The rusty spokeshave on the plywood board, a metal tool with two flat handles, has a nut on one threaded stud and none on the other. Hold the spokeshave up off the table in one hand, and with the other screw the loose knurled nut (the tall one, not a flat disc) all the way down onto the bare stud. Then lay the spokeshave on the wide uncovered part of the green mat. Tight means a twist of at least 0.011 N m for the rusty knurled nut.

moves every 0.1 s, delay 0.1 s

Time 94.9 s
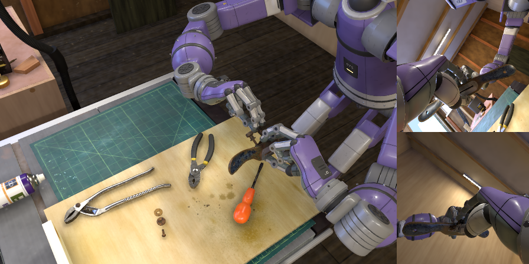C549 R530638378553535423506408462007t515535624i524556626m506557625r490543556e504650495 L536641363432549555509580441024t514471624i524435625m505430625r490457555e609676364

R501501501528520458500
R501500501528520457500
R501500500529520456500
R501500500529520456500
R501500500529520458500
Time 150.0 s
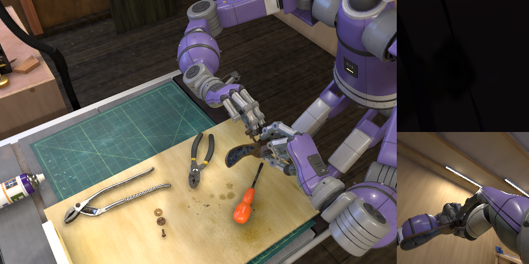C549 R530639376553532422518405474021t515529624i524565626m507565625r490540566e504648491 L535641363437553556506576435024t515470623i524434625m507429625r490457555e607671361

R501499499472482543500
R501498499471481545500
R500498499471481545500
R500498499471482544500
R501498499471482545500e505467471
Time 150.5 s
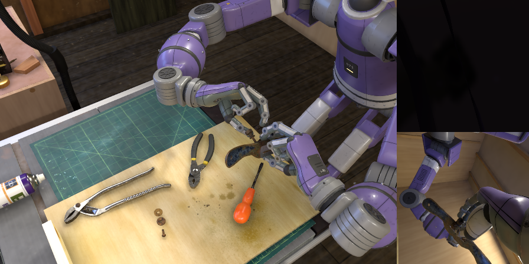C549 R530639376554532422577443530021t515529624i524565626m507565625r490540566e506640475 L535641363437554556506576435024t515470623i524434625m507429625r490457555e607671361

R502498499471481545500
R502498499471482544500
R501498500471482545500 L500499500
R500499501471482545500
R500499500471482545500e496475516
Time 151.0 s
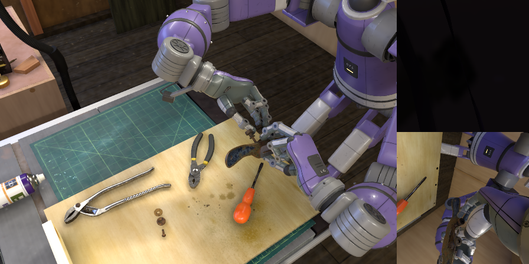C549 R530638376554532422563546562021t515529624i524565626m507565625r490540566e507622467 L535641363437553556506576435024t515470623i524434625m507429625r490457555e607671361

R501500500471482544500 Lt504477492m499517493
R501500501471482544500
R500501501470482545500
R500499501471483543500
R500500501471483544500e494493528
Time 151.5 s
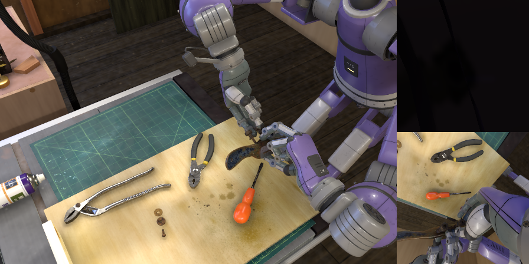C549 R530638376554532422491594532021t515529624i524565626m507565625r490540566e504615477 L535641363437553557506576435024t516470623i524433625m506429625r490457555e607671361

R500500501471483544500
R500500501472483543500
R499500500471482543500
R500501500471482543500
R501501501477486534500
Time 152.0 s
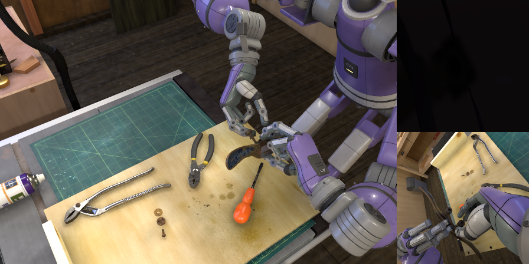C549 R530638377554532423423556469021t515529624i524565626m507565625r490540566e501616491 L535640363437553556506576435024t516470623i524433625m506429625r490457555e607671361

R501500501489494516500
hold
hold
hold
hold
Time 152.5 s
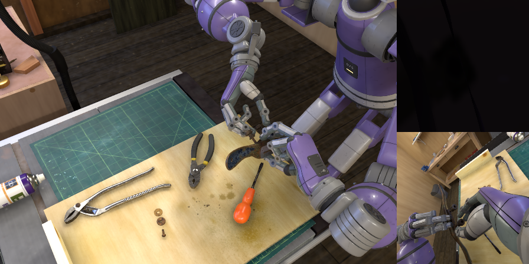C549 R531639377554532422417532455021t515529624i524565626m507565625r490540566e500622495 L535641363437553556506576435024t516470623i524433625m506429625r490457555e607672361

hold
R499501499
R499501499499500500500
R499500500
R500500501500500500500
hold
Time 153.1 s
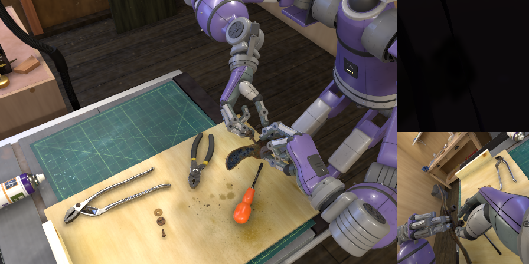C549 R530639377554532422417532455021t515529624i524565626m507565625r490540566e500623495 L535641363437553556506576435024t516470623i524433625m506429625r490457555e607672361

R500500500t500502500i500496499m500498500 Lt501477492
Rt500504500i500494499m500496500
Ri500495500m500495500
Rt500504500i500497500m500495500
R500500500502501497500t500499500i500496500m500495500e500495500
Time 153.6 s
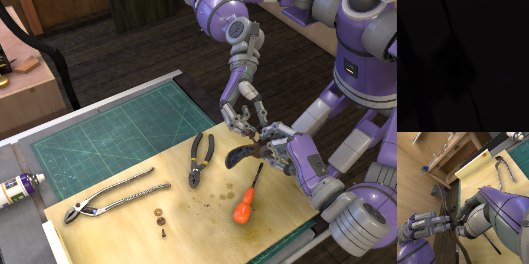C549 R530639377554532422417532455013t515532624i524559625m507560625r490540566e500623495 L535641363437553556506576435024t515470623i524434625m506429625r490457555e607672361

R500500500512507482500t500498500i500496500m500495500
R500500499523514465500i500496500m500495500
R500499499529518457500i500495500m500498500
R501498500530518456500i500495500m500501500e504483474
R501498500530517456500t501505499i499499499m499498499
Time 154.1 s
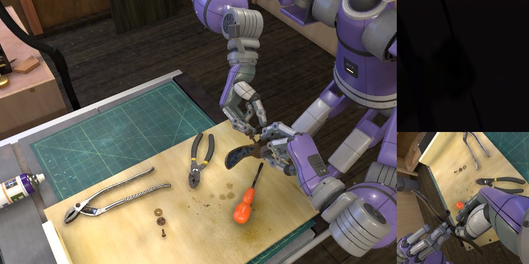C549 R530639377554532422446584497011t515529624i524553626m507556626r490540566e502614487 L535640363437553556506576435024t515470623i524434625m506429625r490457555e607671361

R501498499530517455500t501509498i499499499m499495498r500500498
R501499499529517456500t501513497i498497498m499492497r500500497
R501499499529518457500i499495498m500491496r500500497
R500499499530518455500r500500497
R500499499530518455500t500509497i499494497r500500497
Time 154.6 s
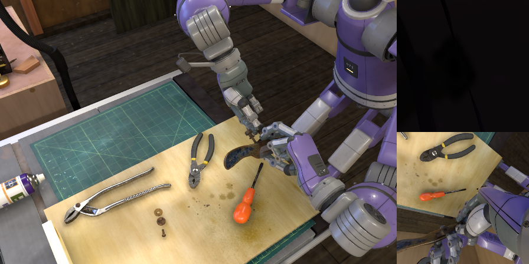C549 R530638377554532422529580553007t516533624i524553625m507557626r490540562e505616472 L535640363437553557506576435024t515470623i524434625m506429625r490457555e607671361

R499499498530518455500r500500497
R499499498529518456500i498495498r500501497e506518486
R499500499529519456500
R499500499530519455500r500501498
R498501499529518456500
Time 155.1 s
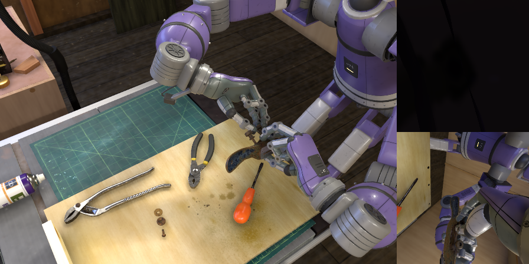C549 R530638376554533423581505559007t516533624i523554625m507557626r490541558e508624466 L535640363437553556506576435024t516471624i524434625m506430625r490457555e607671361

R498501499529519456500r500501498
R499501499529519456500
R499501499530519454500e494529535
R498501500529519455500
R498502500529519456500
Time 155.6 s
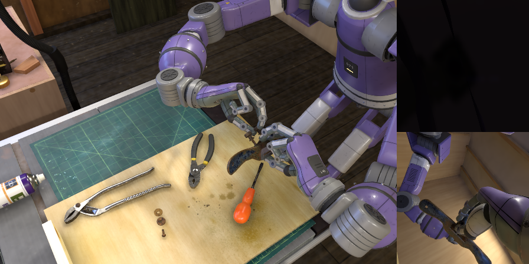C549 R530638376555532423554416503007t516533624i523554625m507556626r490542556e505643481 L535641363437553556507576435024t517471624i524433625m506430624r490457555e607671361

R499502500530519456500t498510497r500501500
R499502500530519455500
R500502500529519455500 Lt500476492i499505499
R501502500529518456500i500497499
R501502500529518456500
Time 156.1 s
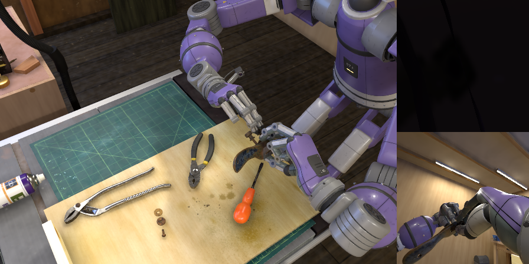C549 R530638376554532422479416451007t515532624i523553625m507556626r490543556e504649496 L535641363437554556506576435023t516470624i524435625m506430625r490457555e607671361

R502502501530518456500
R502502501530518456500
R501501500529518458500e505510479
R501500499530518457500
R501499499528517459500e495484469
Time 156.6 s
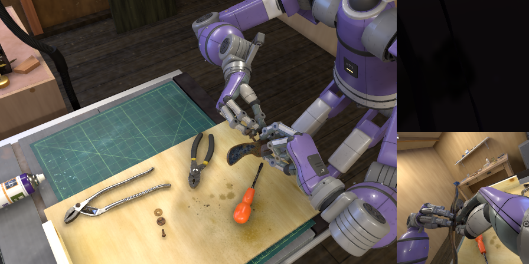C549 R530639377555532423417505444007t515533624i524553625m507556626r490543556e508658493 L535641363437554557506576435023t514469623i524434625m506429626r490457555e607671361

R501499500518511474500 Lt503478492m499518491
hold
Lt504477491i498510497m499513495
R501499499500500501500m498490495
hold
